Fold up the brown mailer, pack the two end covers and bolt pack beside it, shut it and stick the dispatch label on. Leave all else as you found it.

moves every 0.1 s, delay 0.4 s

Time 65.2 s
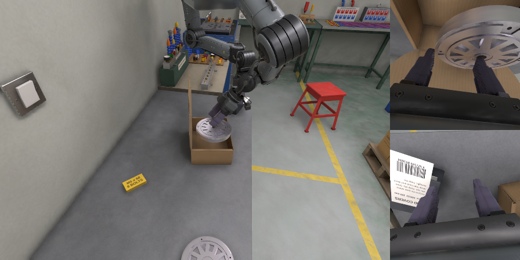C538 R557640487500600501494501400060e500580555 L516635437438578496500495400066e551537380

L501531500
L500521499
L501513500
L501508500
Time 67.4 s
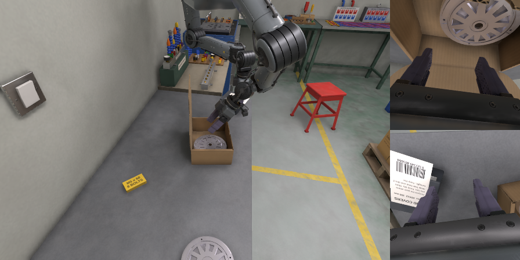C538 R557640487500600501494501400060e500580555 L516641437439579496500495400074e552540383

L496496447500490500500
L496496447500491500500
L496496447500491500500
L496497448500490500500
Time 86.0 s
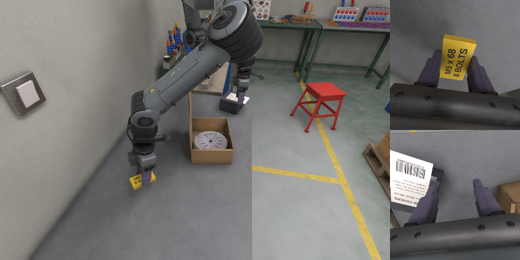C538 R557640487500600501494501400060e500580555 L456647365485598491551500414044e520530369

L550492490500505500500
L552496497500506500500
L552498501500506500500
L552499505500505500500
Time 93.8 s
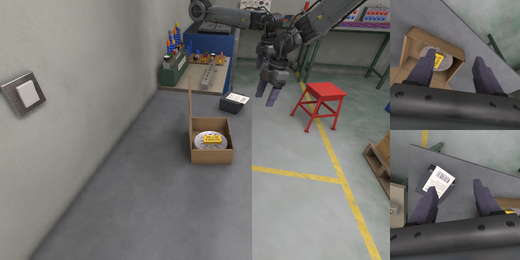C538 R584604497500600500529500404060e507545542 L570605428484598494534500406063e609485380

B490510531
B494506518
hold
hold
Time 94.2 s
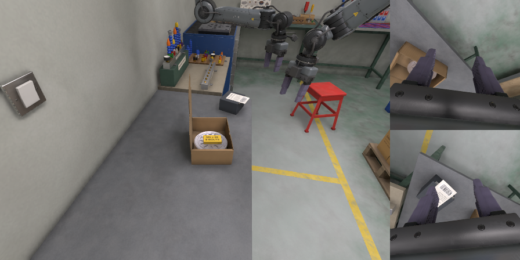C538 R597604506500600500547500412060e513545535 L597605435485598491552500414063e644485396

hold
hold
hold
R480500492500494500480 L479500491500512499477
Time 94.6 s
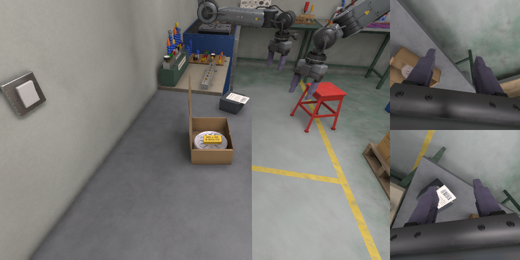C538 R601604509499600500552501415060e515545532 L605605439486598490557500418063e655485402

R459500485500489500500 L457500482499524498500
R449501481500487500500 L447499477498528498500
R453500483500487500500 L451499479499528497500
R455500483500487500500 L452499478499528497500
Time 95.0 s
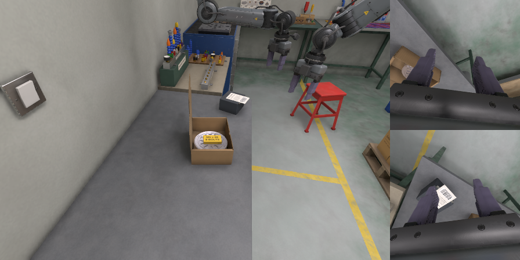C538 R600604509500600500553500415060e515545532 L604605439486599491555500416063e654485402

R453501481500487500500 L451499477499528497500
R453500482500487500500 L452500479499528497500
R454500483500487501500 L453500479499528497500
R454500483500487501500 L452499479499528497500e458528487
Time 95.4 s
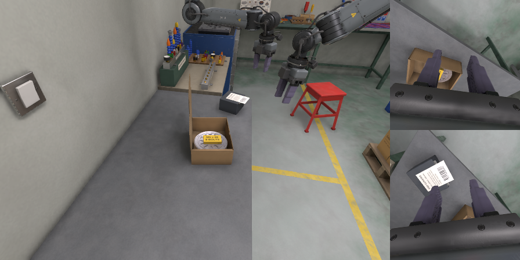C538 R579604501500600500569500428041e498546535 L582605429486599494515497401040e649490399

R454500483500487500500 L453499478499528497500
R453500482500487500500 L453499479499528497500
R455500482500487500500 L453500479499528497500
R454500482499487500500 L452500478499528497500
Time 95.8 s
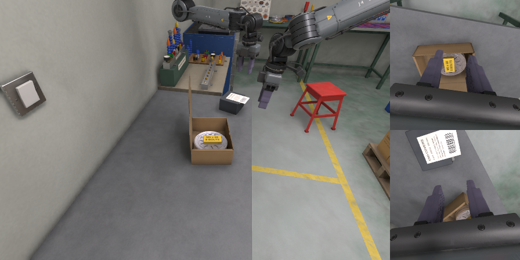C538 R558604493500600500582501443040e486544544 L560605419488599498472495404040e637502395

R453500482499487500500 L452499479499528497500
R453500482500487501500 L452499479498528497500
R454500482500487501500 L453499478498527497500
R454500481500487500500 L453499477498527497500
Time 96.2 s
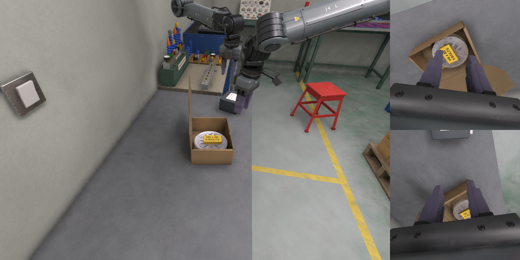C538 R537604486500600501592500461040e484542557 L538605410491600501434495425040e616512390

R453500482500487500500 L453499478499528498500
R453500483499487501500 L453499478499528498500
R456500484499488501500 L456499479498525498500
R473500491500492500500 L472499487499515499500
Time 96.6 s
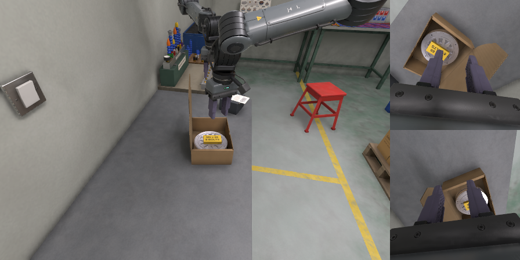C538 R516604478500600500598500481040e492541565 L516604400496600501408497460040e592514387

L492500495499505499500
R501500500
hold
hold
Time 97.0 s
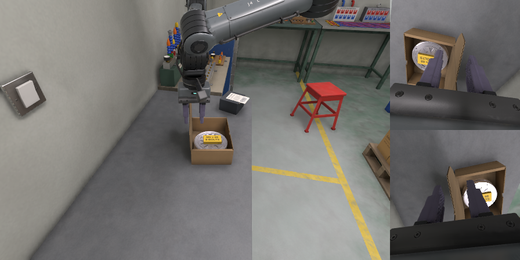C538 R496604471500600500600500499040e503542562 L496604392500600500400500498040e568510388

R501500500
R501500500
R501500499 L500501500
hold
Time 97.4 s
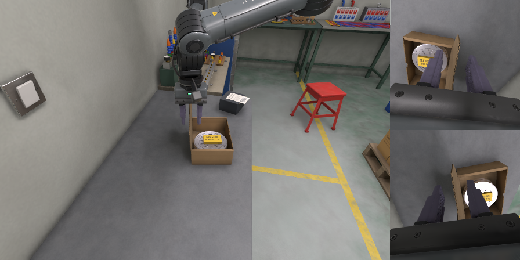C538 R496604471500600500600500500040e504543561 L496604391500600500400500500040e565510389

hold
hold
R500513500500502500500 L500513500500499500500
R500526500500503500500 L500527500500497500500
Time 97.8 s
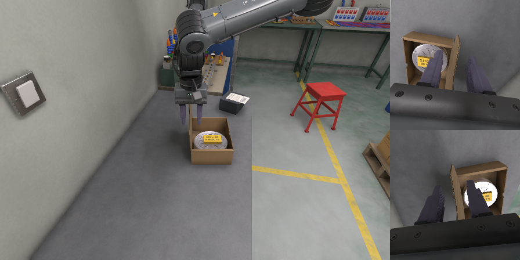C538 R496604471500600500600500500040e504543561 L496604391500600500400500500040e565510389

R499531501500503500500 L500532501500497500500
R500528500500504500472 L500528500500496501472
R500517500500507500500 L501517500500493501500
R500505500500509500500 L501505499500489500500
R501500500500506500500 L501500500500481500500
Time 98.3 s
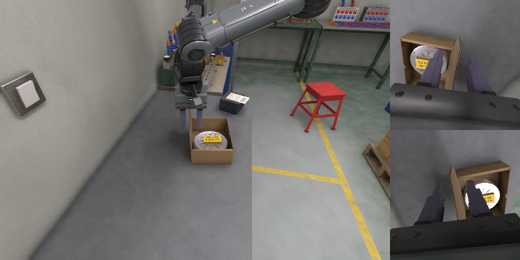C538 R496610471500600500600500498040e502543560 L496610391501600500400501498040e563512391

R501500500500504500500 L504499501500474500500
R502500500500513500500 L510500502500469500500
R505500500500524500500 L515500504500465500500
R510500499500531500500 L518500506500462500497
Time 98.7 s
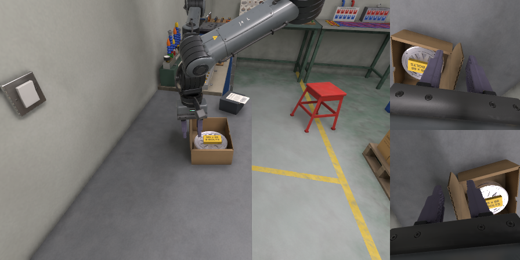C538 R496618471500600500599500488040e501543559 L496618391500600500401500487035e562515394

R515500497500535500500 L517501509500460500500e521510504
R517500494500538501500 L515501511500459500500
R517500491500539501500 L513501514500459500500
R515500488499540500500 L511501516500459500500
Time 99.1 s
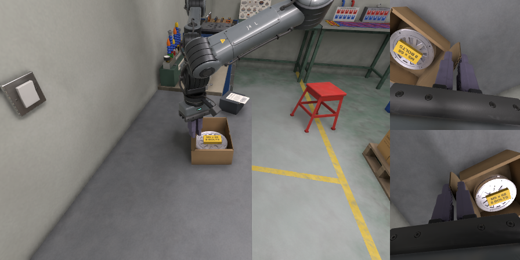C538 R498618471500600500592500461012e502543559 L501618392500600500422500437011e571520395

R514500486499540500500 L508501517500459500500
R511500484500540500500 L504501518501459500500
R509500483500541500500 L501501519501459500500
R505500481500541500500 L498501519500459500500
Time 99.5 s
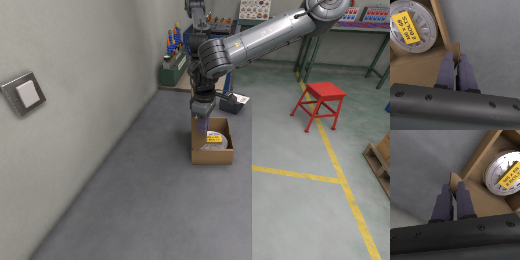C538 R504618468500600501561501421012e501544556 L507618397500600500466500406011e578524398

R503500481500540500500 L497501517500465500509
R499500481499540500500 L499501505500497500500
R497499483499534500507e510500480 L501501492500530500500
R499499495500503500500 L501500484501545500500
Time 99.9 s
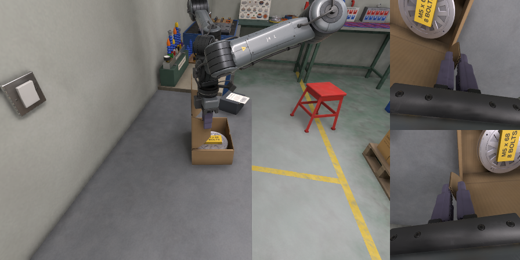C538 R509618461500600500503500400012e505545547 L510618405500600500528500404011e583531405

R501500509500469500500 L499499484501548500500
R501500516500455500500 L497495485500547500500
R500499517500453500500 L496488485500544500500
R497495516500453500500 L495474487500533500500
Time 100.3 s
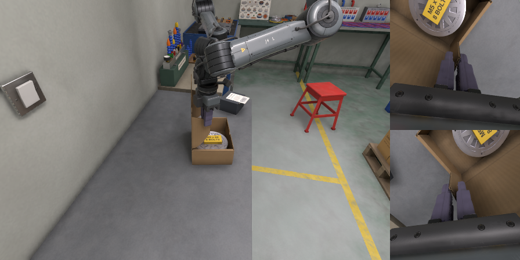C538 R510618453500600500447500415012e511545536 L510618407500600499534499406018e583532407

R496489515500456500500 L496464491500521500500e495480481
R496475512500467500500 L498476496500511500500e496485486
R495464508500476500540 L499489498500505499480e496492493
R495475508500475501500 L494483501501510499500e491487490
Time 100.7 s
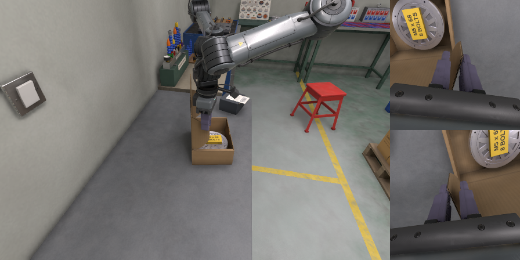C538 R510617460500600500512500401019e503546547 L508614399500600500458500409020e580523396

R495493508501471502500 L487468500501518500500e485476482
R496501507501469502500 L485462498500522500500e482469479
R495501507500468502500 L486462501500523500500e481467481
R495501508500468503500 L485466508500524500500e479468486
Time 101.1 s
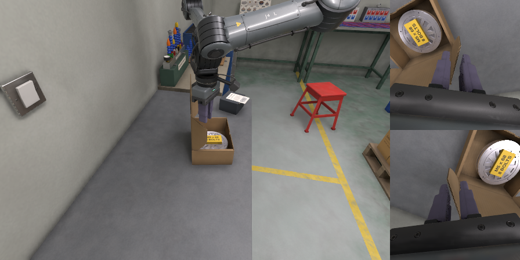C538 R508607464499600500554500416019e496544552 L508605397500600500444500417020e579519392

R496501508501468503500 L484473517500525500500e477472491
R495500507501467503500 L485484528500523500500e474477496
R496500507500468503500 L487495536500519499500e472482501
R496501508500468503500 L487500539501518499500e470485505
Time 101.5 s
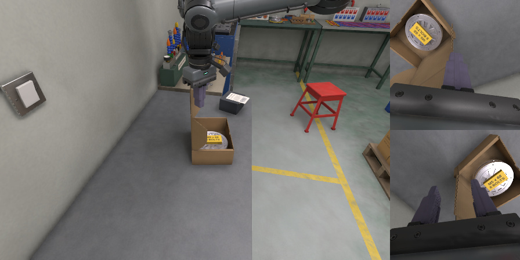C538 R506605468496600499587503450059e492543557 L502589397500600500421500439000e571506384

R495501507500468502500 L487501539501518500500e469485508
R495501507501468502500 L488502538500518500500e468484510
R496501508501468503500 L489505537500517500500e468484512
R495500507500468503500 L495519524500510500500e479494511
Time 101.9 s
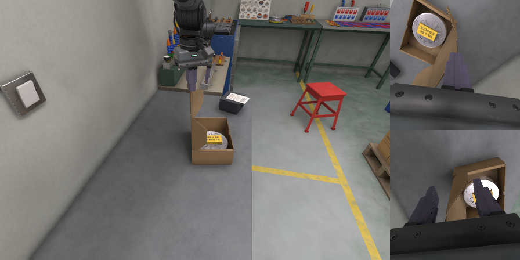C538 R504606471492600497600508498059e486542560 L496582409500600499405500469000e560496382

R496500506500470503500 L506530508500504500500e497508506
R499501503500482501500 L531523502e519510492
R500500501 L552510500
R503500500500500500500 L557508500
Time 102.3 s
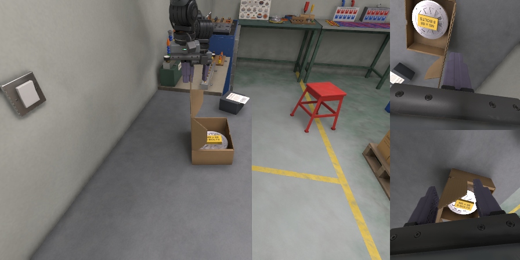C538 R502606475490599492584513553059e481539565 L490584428500600500400500499000e544489388

L550512501
R498500500 L536514501e530512493
L526517501
L518518500
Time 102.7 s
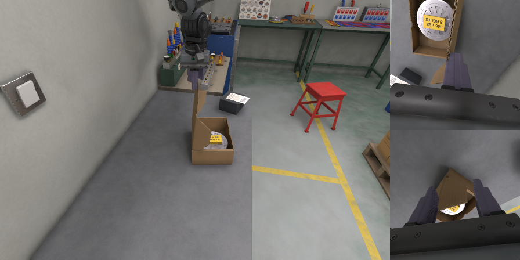C538 R501606476490599490570514570059e479538566 L503592428500600499400500500000e552491384

L513519500
L511521500
L509522500
L506523500
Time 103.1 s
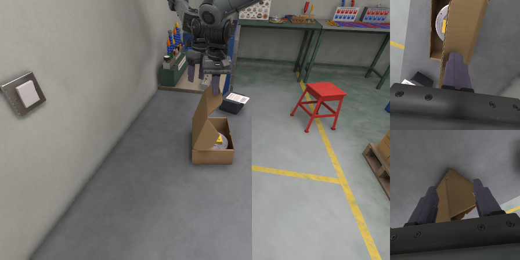C538 R501606476490599490570514570059e478538566 L519598428500600499400500500000e565496380

L503523500
L498522500
L493521500
L487518500
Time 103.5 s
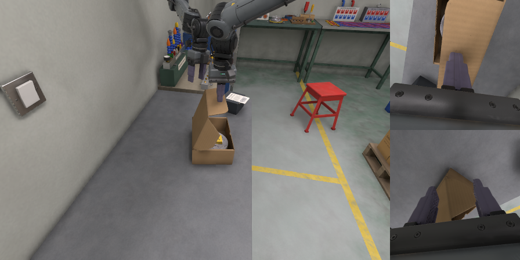C538 R501606476490599490570514570059e478538566 L524606428500600500400500500000e569500381

L483516500
L480513500
L482507500
L493490500
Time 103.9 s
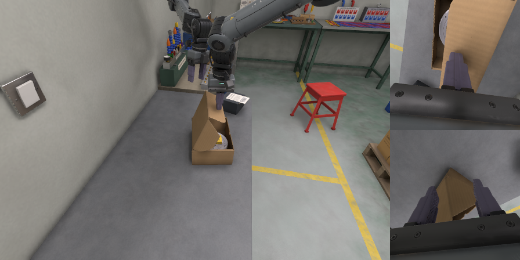C538 R501606476490599490570514570059e478538566 L523615428500600500400500500000e568504384

L504472500
R501502497 L503460500e503479486
R500504495 L495455497500501500540e498475486
R499504494 L489462484501506501540e501475486
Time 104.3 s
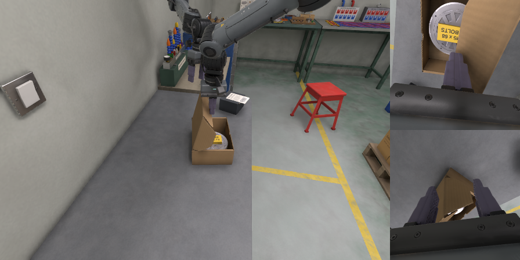C538 R501606476490599490570514570059e478538566 L516619428500600500400500500000e562507388

R500505494 L489475471501512502540
R501505494 L489486460501517503540
R500504494 L489495454502520503540
R500505495 L490499452502521503540
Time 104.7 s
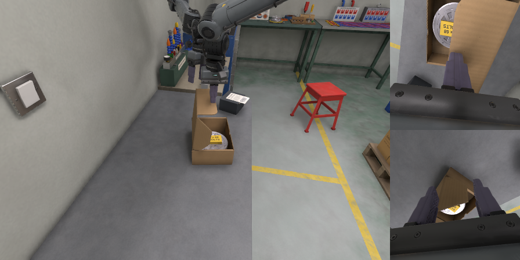C538 R501607475490599490570514570059e478538565 L516603428500600500400500501000e563499382

R500505495 L489501453501521504534
R500504494 L487511460501523504500
R500504494 L485523469501524504500e488502504
R500505495 L483535483502523504500e480511510
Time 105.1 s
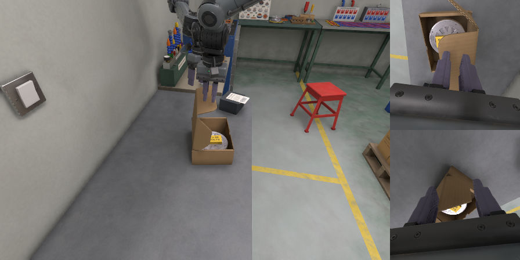C538 R501609472490599490570514570059e479539562 L511597412496600502403496525026e569490376

R500505496 L483539496501519504500
R500503498 L490526502500511502500
L497508501
hold
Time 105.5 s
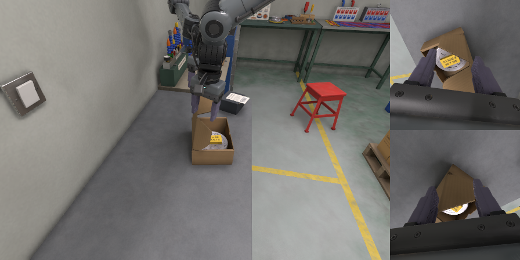C538 R501611470490599490570514570059e479540559 L505602394492599507418490556060e569487376

hold
hold
hold
R499500500
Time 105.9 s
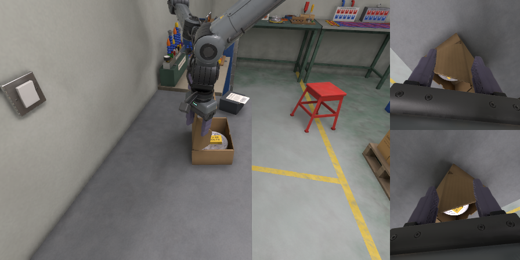C538 R501612469490599490570514570059e479540558 L501612393490599510430486570060e562493380

hold
hold
hold
R502500486500499500500 L503500513
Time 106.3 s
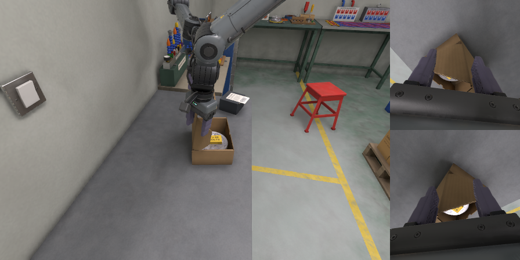C538 R501612469490599490570514570059e479540558 L501612393490599509430486570060e562493380

R505500473 L505501525
R506500470 L506501527
R504501475 L504500525
R502501479 L502501522
R503501484 L503502517501500501500
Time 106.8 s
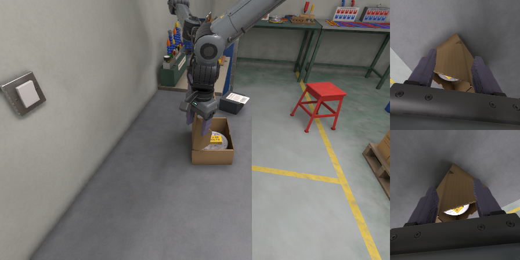C538 R501612466490599490570514570059e480541556 L501612395490599509430486570060e562493380

R510503490499500502500 L509504512501500503500
R518506496499500504500 L517507507501500504500
R521509499499499506500 L521510503501500506500
R520512500500499507500 L520512501501500507500
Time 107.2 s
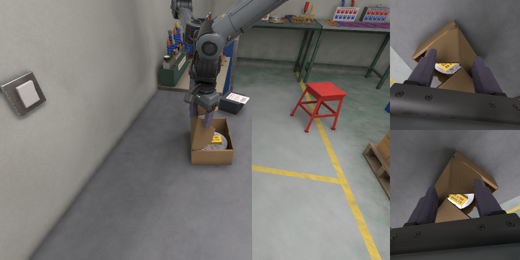C538 R503613456490599491570513571060e484544546 L504612405491599509429487570061e563494380

R520516500500500507500 L520515501501500508500
R519519501499500508500 L519519501500500509500
R519524502499500507500 L520523501500501507500
R520528503500499505500 L521528501500501504500
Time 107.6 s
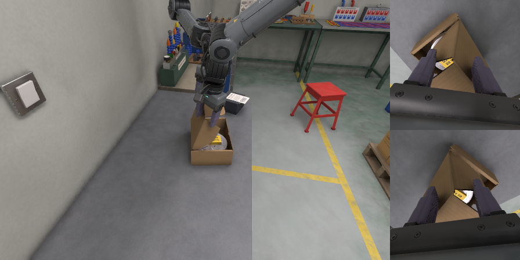C538 R510615453485598490569518571060e480544538 L510615408485598509430483569061e571496378

R514523502 L514525500500500503497e506510505
R512521501 L513520500500500502509e503509505
R507513501 L518500500e515498498
R502504501 L525480502e533489494
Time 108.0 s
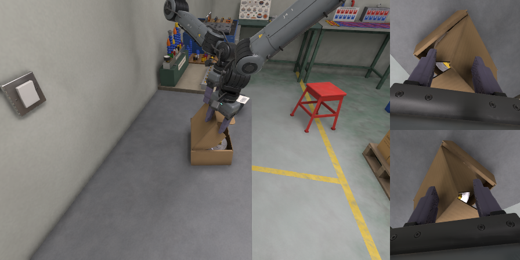C538 R519623453473596490567526570059e478542526 L519622408474596509433475569061e583500378

L530482510e536492497
L534496522
L534503528
L532507527e523508508
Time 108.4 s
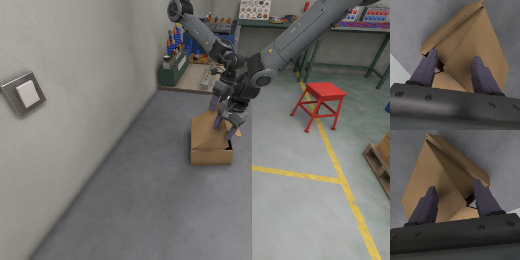C538 R523631453471595490565527571060e483543520 L526629408471595510434473570058e588502379

L527519518e517516512
R501501500 L519531509e505520513
R502501500500500498500 L504531502
R502502501500500496510 L491525500
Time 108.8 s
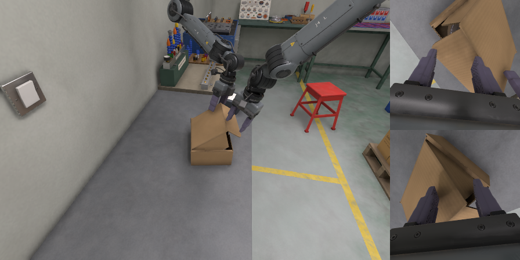C538 R523631453472595489565527571060e483543521 L540625416471595509433473570060e601501379

R503503502501500495500 L486518498
R506505504500500494525 L487513498
R510507505500500493500 L494510498
R511510506500500493519 L500508499
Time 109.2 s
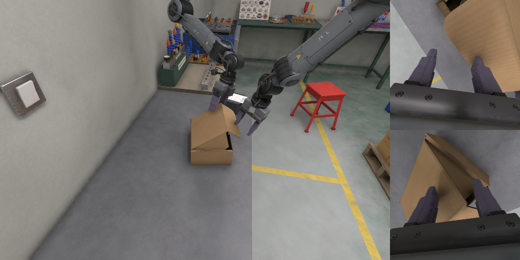C538 R524631453473596489566527570060e483543521 L548636421471595510433473569060e604508384

R512513506500500493500 L504507499
R512515505501500493500 L506506500
R511517505 L512503501
R513522506 L518500499
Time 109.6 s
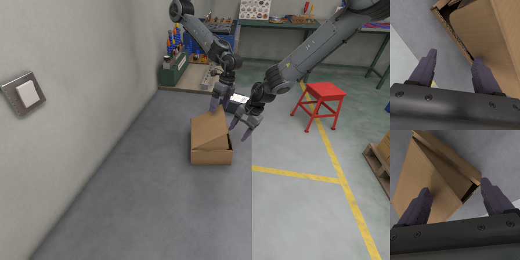C538 R527633455481598490568520570085e484544525 L544642420471595510434472570060e599513387

R515528507 L519491493
R517534507 L517482486
R505500500501499499500 L501506504
R505498501
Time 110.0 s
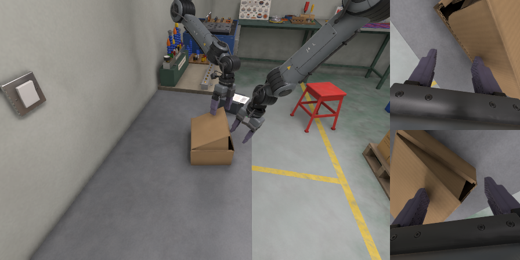C538 R529636455487598487571518568094e486544527 L546644420470595510434472569060e600514387

hold
L498497495
hold
hold
